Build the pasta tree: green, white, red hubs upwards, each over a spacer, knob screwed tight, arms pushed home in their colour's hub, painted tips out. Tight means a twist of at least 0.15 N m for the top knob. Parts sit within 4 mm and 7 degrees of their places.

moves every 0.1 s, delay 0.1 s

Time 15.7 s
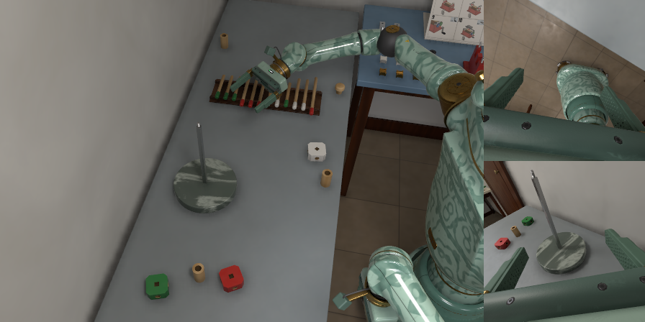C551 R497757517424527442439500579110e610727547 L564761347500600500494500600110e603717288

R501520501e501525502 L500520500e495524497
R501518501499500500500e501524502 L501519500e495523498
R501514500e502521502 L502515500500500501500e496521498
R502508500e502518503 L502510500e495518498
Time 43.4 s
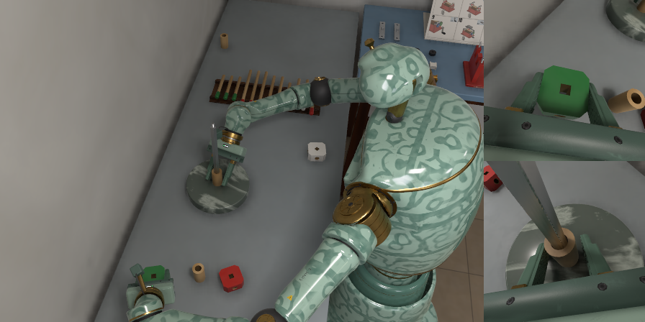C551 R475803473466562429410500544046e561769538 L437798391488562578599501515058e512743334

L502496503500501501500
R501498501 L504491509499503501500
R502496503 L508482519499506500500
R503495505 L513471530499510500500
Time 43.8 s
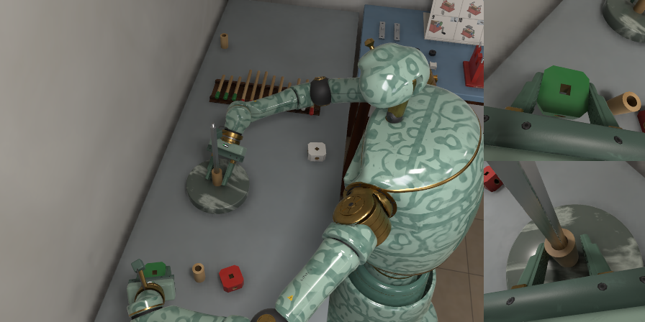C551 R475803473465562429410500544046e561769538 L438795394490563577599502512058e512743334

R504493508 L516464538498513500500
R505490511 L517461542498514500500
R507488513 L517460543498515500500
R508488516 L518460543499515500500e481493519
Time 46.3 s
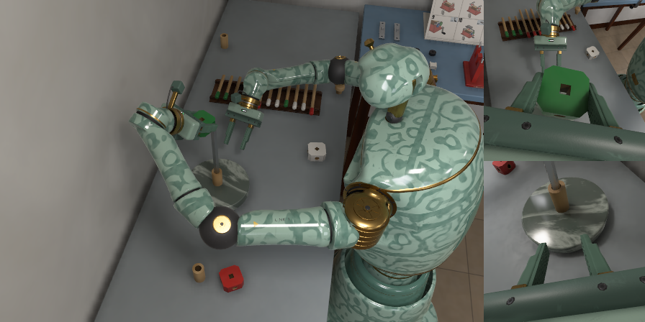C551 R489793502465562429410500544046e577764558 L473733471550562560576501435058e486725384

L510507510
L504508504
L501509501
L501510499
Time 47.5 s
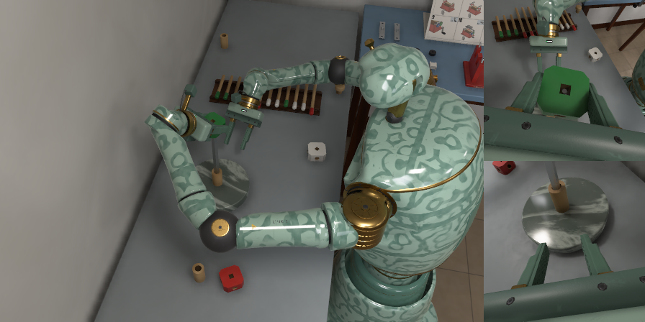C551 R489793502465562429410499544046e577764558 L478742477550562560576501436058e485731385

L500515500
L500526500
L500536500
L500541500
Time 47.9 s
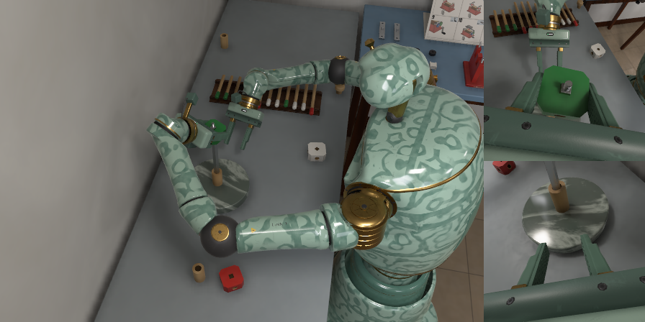C551 R489793501465562429410499544046e577764558 L478751477550562560576501436058e485735384

L500543499
L500543500
L500543500
L500542500500500500500
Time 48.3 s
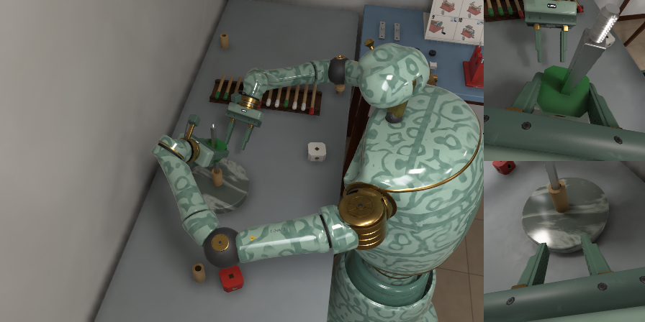C551 R489793502465562429410499544046e577764558 L478770477550562560576501435058e487744382

L500541500
L500534500
L500525500
L500515500
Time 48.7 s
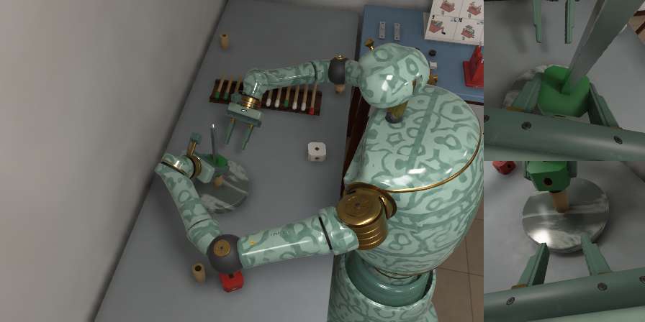C551 R489793501465562429410499544046e577764558 L478787477551562560576501435058e488752382

L500507500
hold
hold
L500501500500500500516
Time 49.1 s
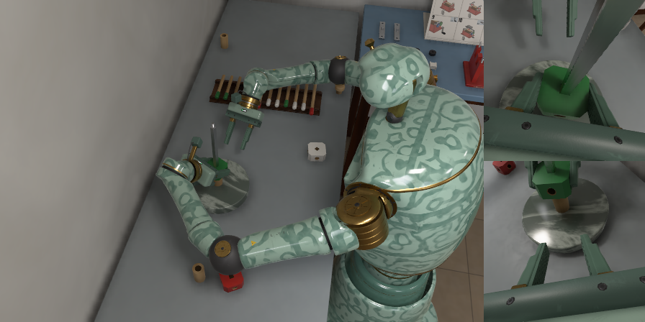C551 R489793502465562429410499544046e577764558 L478789477550562560576501435058e489754383

hold
hold
hold
R503499500500499500540 L499496498
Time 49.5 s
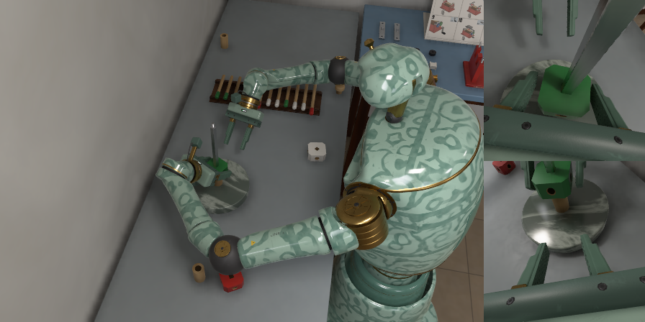C551 R489793502465562429410500544046e577764558 L478790477551562560576501435074e489754383

R507500502500499500540 L496494495
R516501504501498500540 L491487488
R526502507501496500540 L484479478
R534503509500494500540 L481475468500499500492
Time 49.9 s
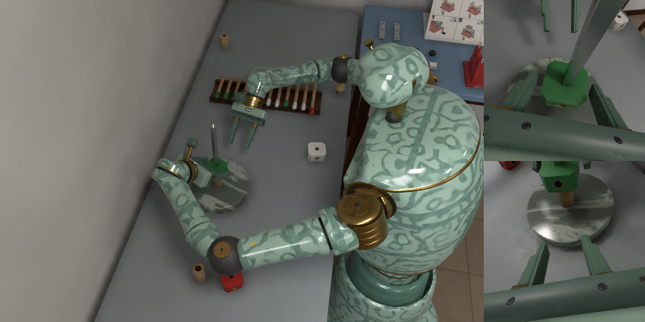C551 R494794503467562429409499541046e580764560 L475786473550562560576501435074e489753381

R541504511500493500540 L482478458500498500500
R544504512500492500540 L487484449500497500500
R545504512500492499512 L492491442500496500500e513488454
R546504512500492499500 L494499438500495500500
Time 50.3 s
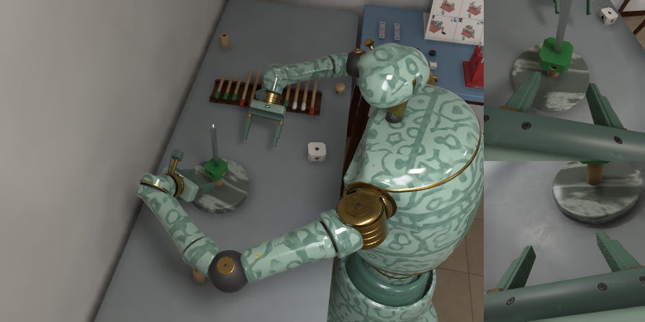C551 R512796508475563426405499532091e593764567 L467778453548562562579501439066e490747369

R546504512500492500500 L495506437500495500500
R545505513500491500500 L496511438500495500500
R545505513499491499500 L496514438499495500500
R546504513499492499500 L496518439499495500500
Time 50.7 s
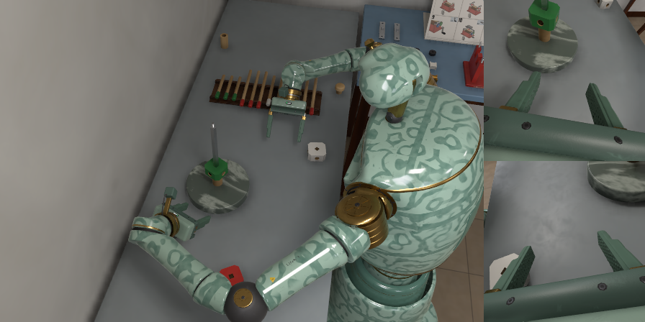C551 R532798513484563424402499520091e609761572 L465781425542562566584502446066e499744349

R546504513500492500500 L496522440500495500500
R543504512500492500500 L496525443500495500500
R537504510499493500500 L495527446500495500500
R529503508499495500500 L496524456500496500500
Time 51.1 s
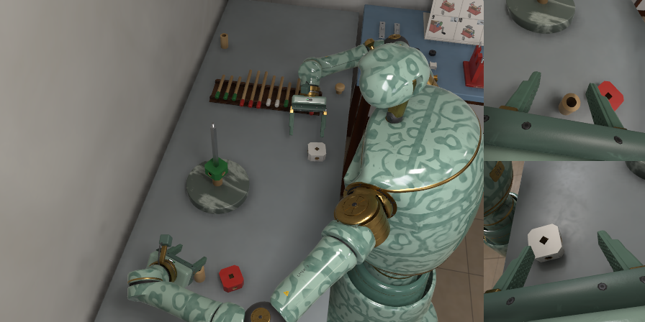C551 R551800518493563423400499509091e624755574 L462791399536562570588502453066e508742337

R519502505500497499500 L498517470499498500500
R510500503500498499500 L499510484499499500500
R504500501 L500504494
hold
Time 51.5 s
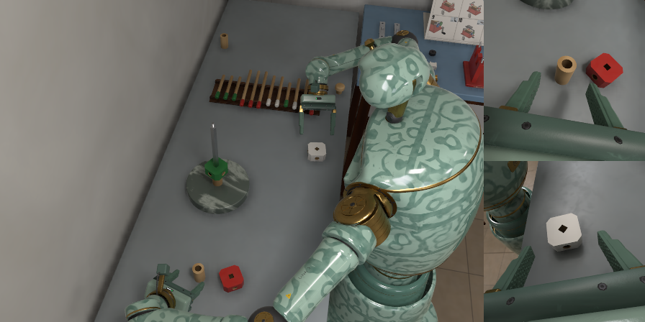C551 R558800520496563422400500505091e630751574 L461797387534562571590502456066e511743335

hold
hold
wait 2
L500500501
hold
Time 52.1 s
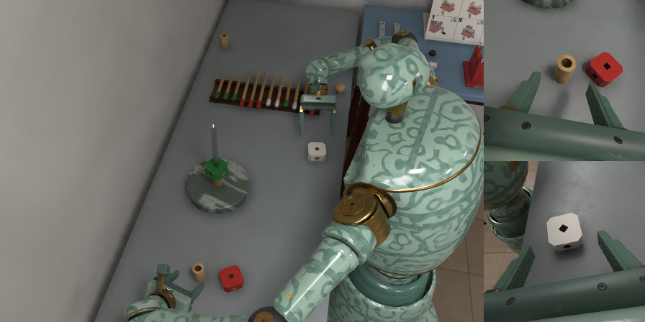C551 R559800520496563422400500505091e630751574 L461797387534562571590502456066e511743335

hold
hold
R501504495 L503503504
R500509488 L506509510
R500514481 L509515517
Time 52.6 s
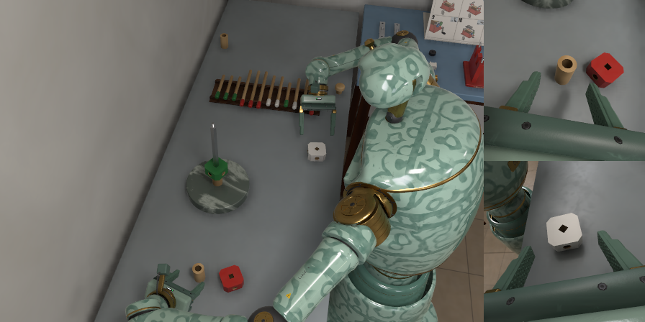C551 R559801519496563422400500505091e630751574 L462798388534562571590502455066e511743335

R500518476 L511518522
R500518477 L510517520
R500514482 L508514516
R500508488 L506508511
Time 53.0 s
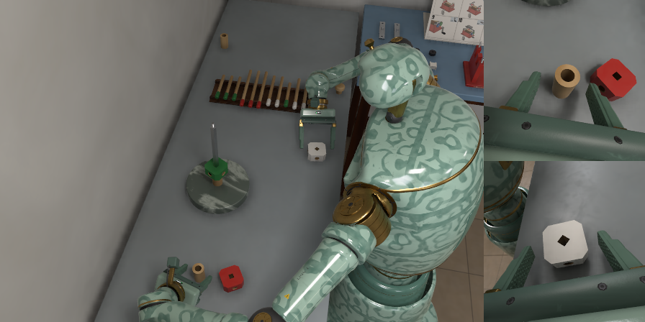C551 R558809510497562422400500504091e627757573 L466806396534562570590501455066e511745335

R500504494 L503504505
R501502497 L501501502
hold
hold
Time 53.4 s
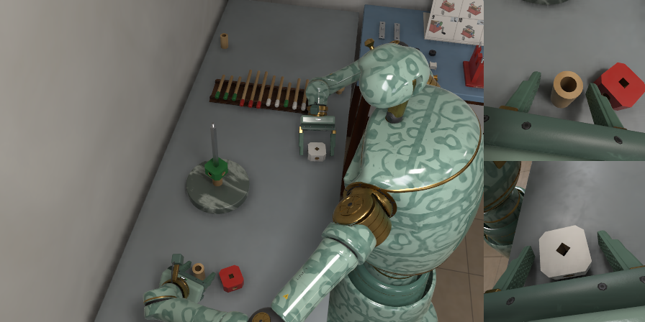C551 R558811506496562422400500505091e626759572 L467808400534562571590501456066e511747336

R500499500500500500460 L501500499500500500460
R500499500500500500460 L501500499500500499460
R500499500500500500460 L500499500500500500460
R500500500500500500490 L500499500500500500467
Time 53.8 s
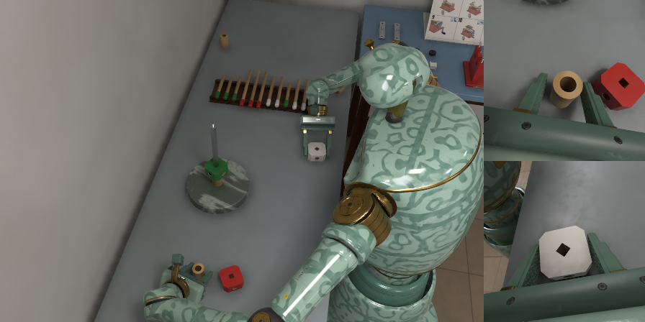C551 R558811506496562422400500505058e626759572 L467808400534562571590501456033e510747336

R501500500500500500490
R501500500500500500490
hold
hold
R500499500 L500495500
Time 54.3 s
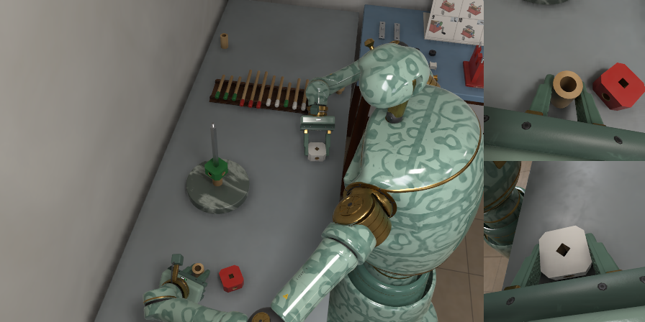C551 R558811506496562422400500505058e626759572 L467808400534562571590501456030e510747336

R500498500 L500489500
R501495500 L501476503
R501493500 L501463508
R500490500 L501454518
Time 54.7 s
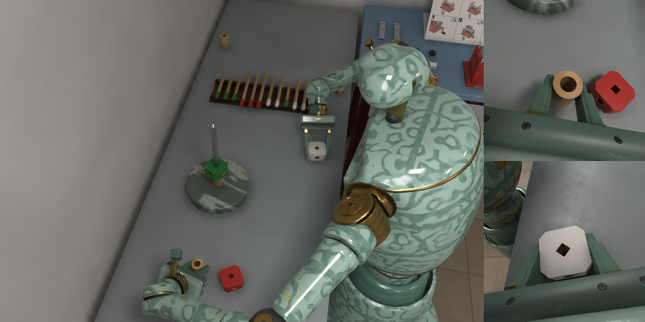C551 R558810506496562422400500505058e626759572 L467801401534562570590501456030e511745335

R500486500 L501451530
R500484500 L501451538e491491507
R500483500 L502452542
R501485500 L502452543501499500500
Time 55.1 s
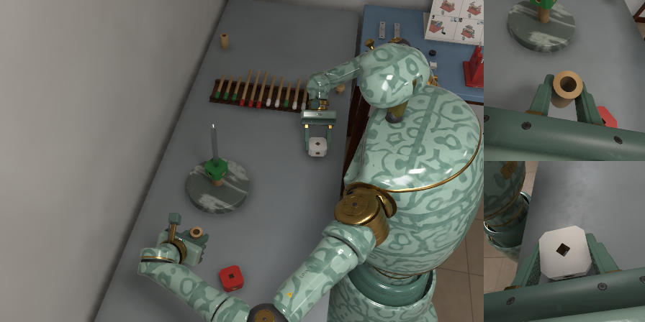C551 R558804506496562422400500505058e626757573 L468779415534562570590501456030e510740335

R501487500 L501452544
R500490500 L501451544
R500494500 L501452543
L502452543
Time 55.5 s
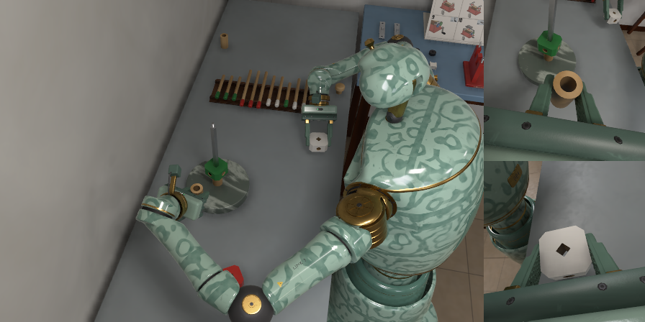C551 R558799506496562422400500505058e627755574 L468758435534562571590501456030e501738344

L502452542501499500500
L501453542
L501457539e483480536
L501468529e489482527
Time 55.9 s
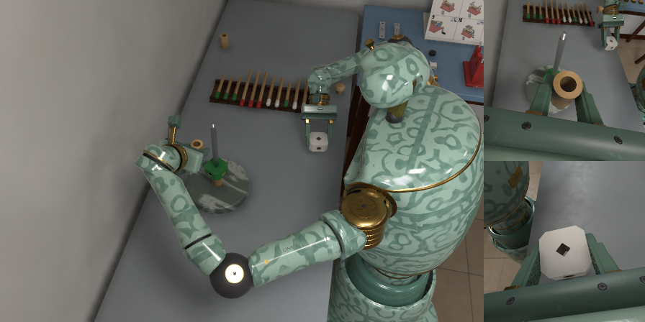C551 R558799506496562422400500505058e627755574 L469737453534561571590501457030e492733359

L501479518
L501490507
L500497501
hold
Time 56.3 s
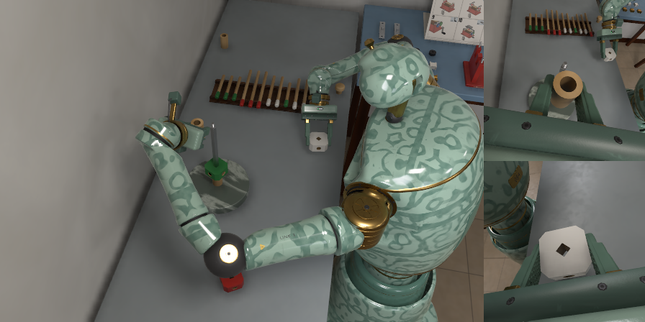C551 R558799506496562422400500505058e627755574 L469729460533561572590501457030e489727368

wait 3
L501500499
hold
hold
L504500506
L508500514
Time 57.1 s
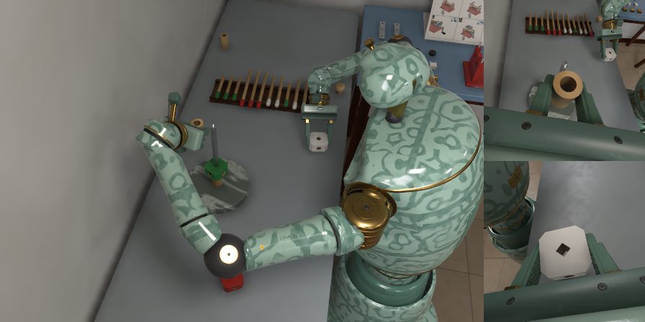C551 R558799506496562422400500505058e627755574 L469729460533561572590501457030e489727368

L513501525
L516501532500499500500
L514503529
L511504522
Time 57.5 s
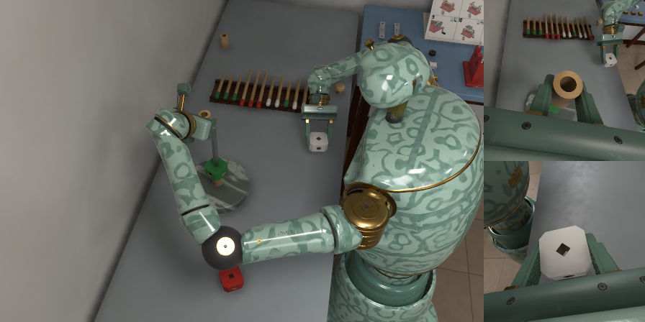C551 R558799506496562422400500505058e627755574 L474730471533561572591501458030e487728374

L507507512
L503509505
L501510501
L501510500
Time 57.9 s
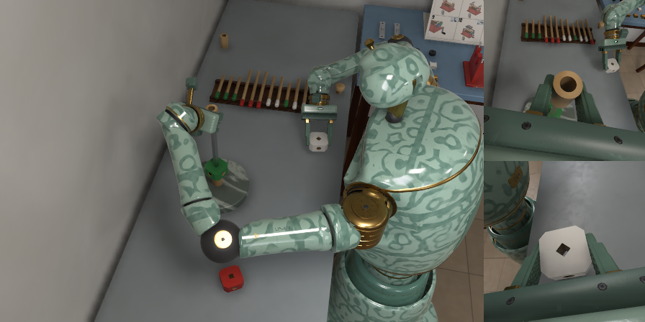C551 R558799506496562422400500505058e627755574 L477733477533561572591501458030e486730377

L500510499
L500509499
L500507499
L500504499
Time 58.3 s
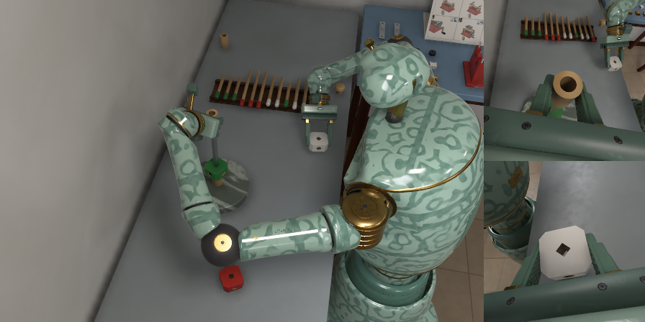C551 R558799506496562422400500505058e627755574 L477738477533561572591501458030e486732377

hold
L501500500
hold
hold
L501506500
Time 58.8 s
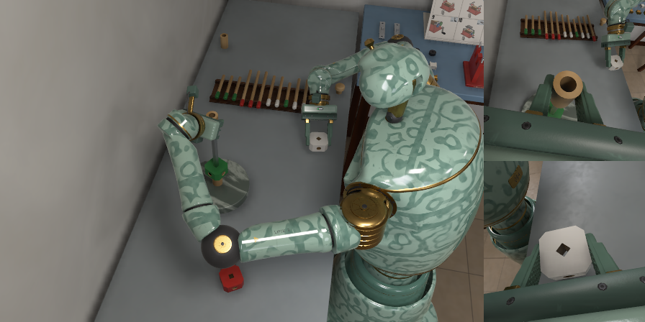C551 R558799506496562422400500505058e627755574 L477739477533561572591501458030e486733376

L501516500
L500528499
L500538499
L500542500
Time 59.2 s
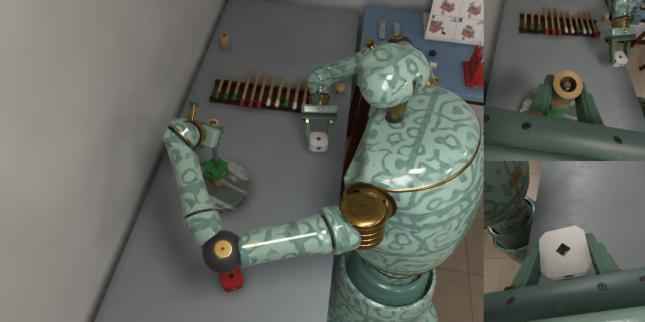C551 R558799506496562422400500505058e627755574 L477749477533561572591501458030e487737375

L501544500
L501544499
L500543499
L500536499
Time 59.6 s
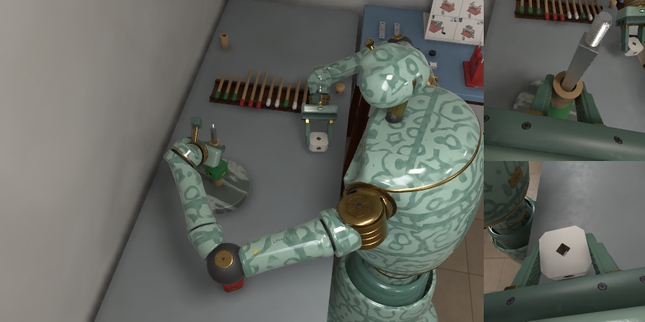C551 R558799506496562422400500505058e627755574 L477769477533561572591501458030e489746373

L501527500
L501516500
L500507499
L500502499
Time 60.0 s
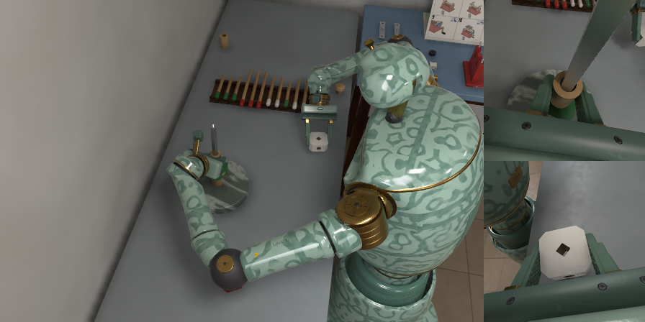C551 R558799506496562422400500505058e627755574 L477780477533561572591501458030e490752373

hold
hold
L500501500499500500516
hold
hold
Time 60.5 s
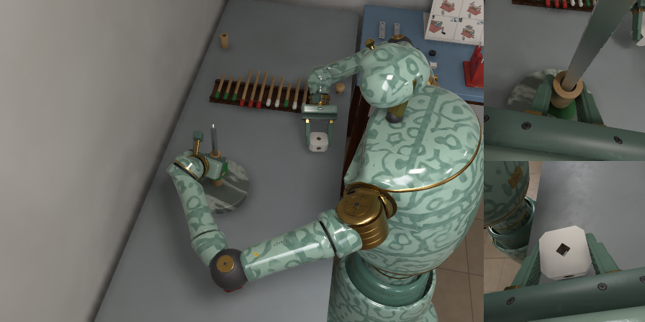C551 R558799506496562422400500505058e627755574 L477780477533562571591501458045e490752373

hold
R498496498500501500500 L501498499
R492491496502504500500 L500498498
R483483491504510499500 L499497497
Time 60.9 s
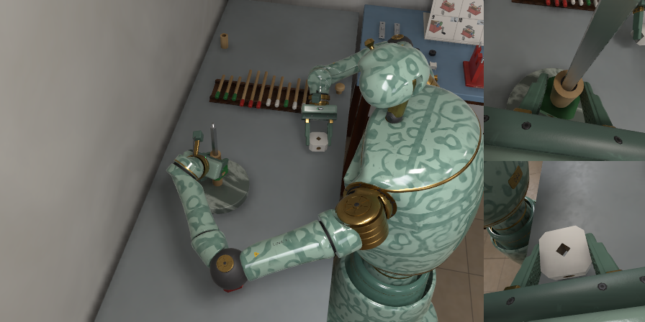C551 R558798506496562422400500505058e627755574 L477780477533562571591501458046e490752373

R472474486505517498500 L498495495
R465466483506522498500 L497493492
R461462481506525498500 L496490489
R460460480505526499500 L494488487
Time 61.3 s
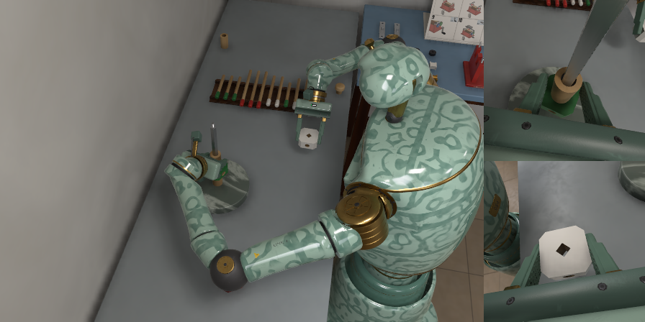C551 R546788501480568430404502528058e619755574 L476778475533562571591500458046e490751371

R460460481503526500500 L493488484
R460460481502526500500 L492489481
R460460481502526501500 L490490478
R460459481501527502500 L489492476
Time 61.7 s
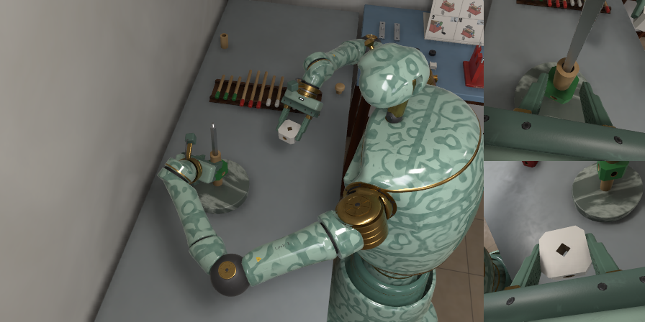C551 R528770492457572446422500563058e598753572 L473773468533562571591501458046e491748367

R460458482500527503500 L488495475
R461459482499527504500 L488497475
R461459482498527505500 L489498476
R462459483498525505500e459455467 L491499479
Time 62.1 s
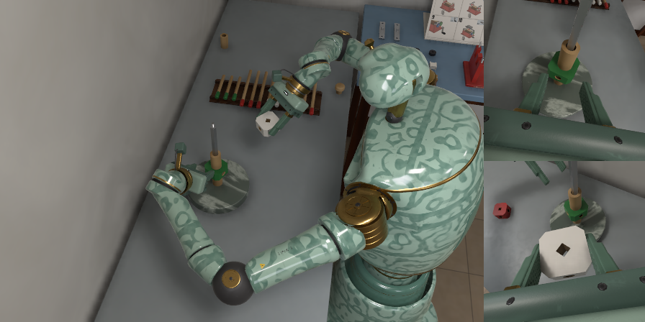C551 R510752484436570468453498588058e572741562 L467771457533562572591501458046e493746361

R465461484498523506500e470445468 L493499483
R472468488498519506500e482448473 L495500488
R481478493498513505500e491463480 L497500493
R489488497499508503500e496478488 L499500497
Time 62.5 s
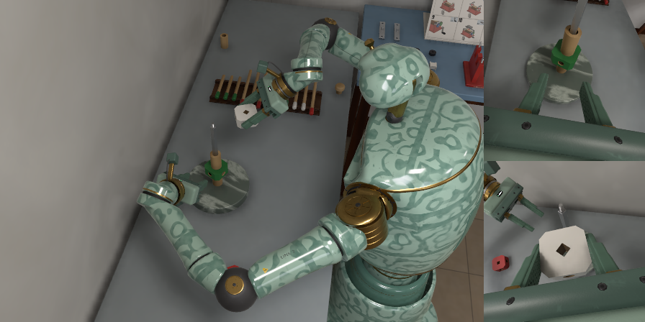C551 R494735477423563490486499599058e558720549 L464771449533562572591500458046e494745357

Re499490495 L500499499
hold
hold
hold
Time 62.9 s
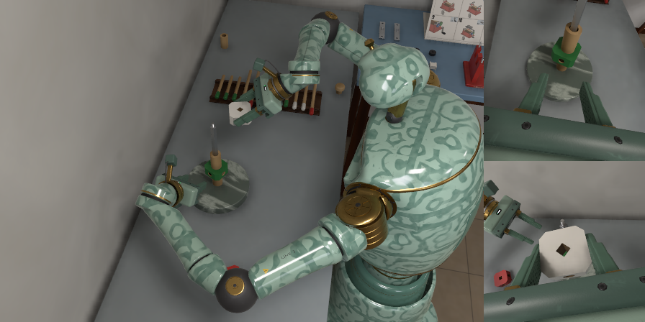C551 R491732477421561495493499600058e557714546 L463771448533562571591500458046e494745357

hold
R493500499e499498498
R484500498e498494495
R473501497e493498489
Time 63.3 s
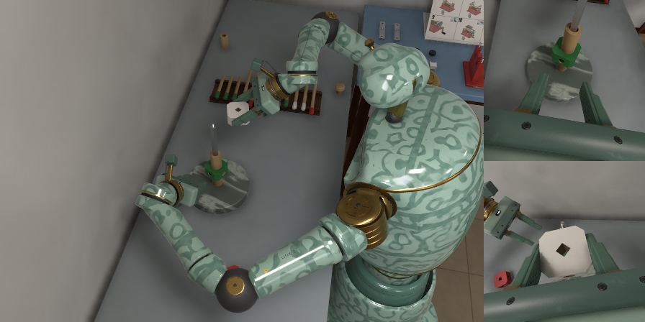C551 R489732476421561495493499600058e557713545 L463771448533562571591500458046e494744357

R466501497499500500500e490504487
R468503497e490508488
R476505498
R487507498
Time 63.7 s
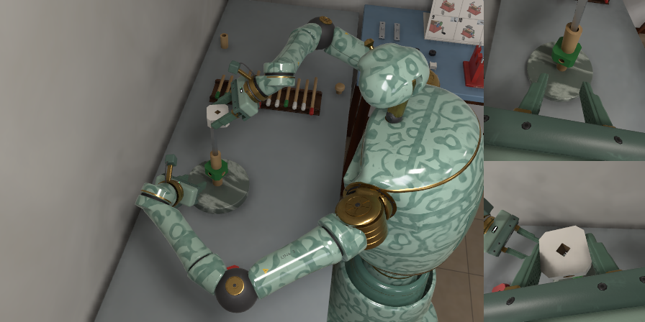C551 R475734475421561494493500600058e553714540 L463771448533562571591500458046e494744357

R495508499e498501497
R499509500500500500500e501498501
R501510500e501500502
R501510500e500503501
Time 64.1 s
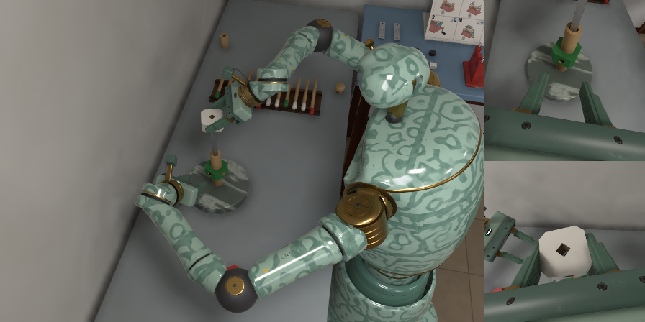C551 R473738475421561494493500600058e552715539 L463771448533562571591500458046e494744357

R501509500
R501507500
R501505500
R500502500
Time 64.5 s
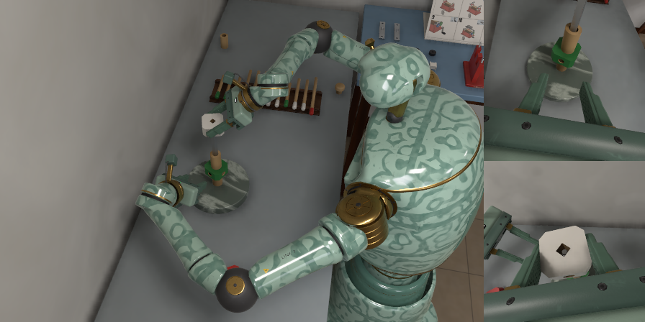C551 R473742475421561494493500600058e552717540 L463771448533562571591500458046e494744357

hold
hold
hold
R501505500
R501513500
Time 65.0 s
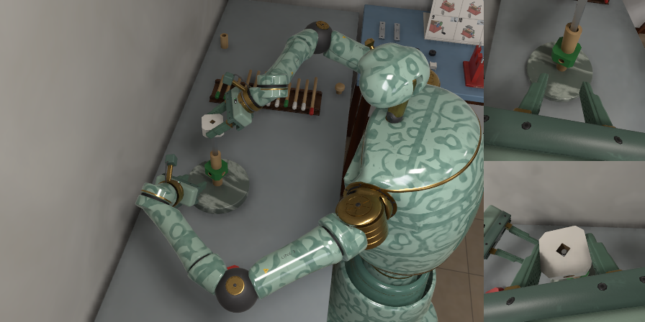C551 R473742475421561494493500600058e552717540 L463771448533562571591500458046e494744357

R500525500e499511502
R500534500e500510503
R501539500e499512501
R501538500e499519501
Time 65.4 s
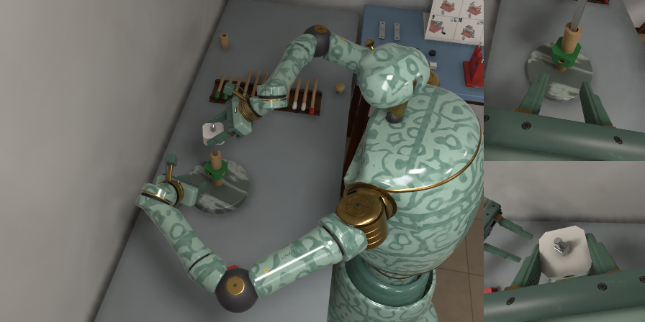C551 R473753475421561494493500600058e551721540 L463771448533562571591500458046e494745357

R500531500
R501522500
R501514500
R500506500e499498499
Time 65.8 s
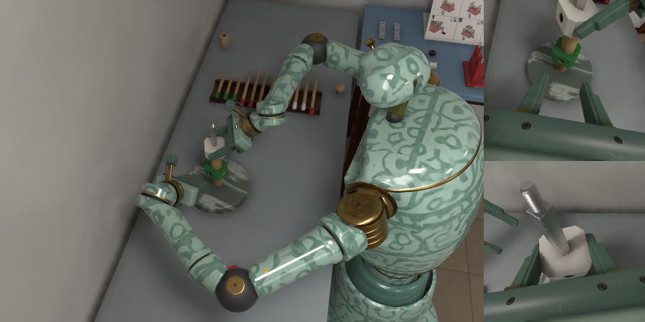C551 R473767475421561494493500600058e551729541 L463770448533562571591501458046e494744357

hold
hold
hold
R500501500501500500516
